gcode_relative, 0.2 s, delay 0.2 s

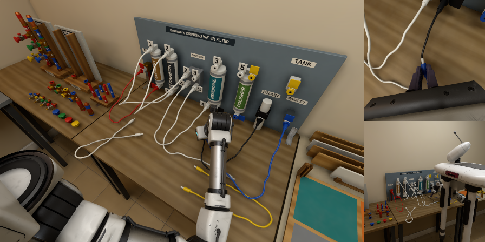R 749 -105 70, 34 32 -89, 67 -74 -1, 12. Base. Camera 294 -296 684, 57 39 -72, 54 -84 -4

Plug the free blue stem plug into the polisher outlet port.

G91 G1 X35.5 Y-17.0 Z0.4 A-0.4 B-0.6 C-13.0 S0.3
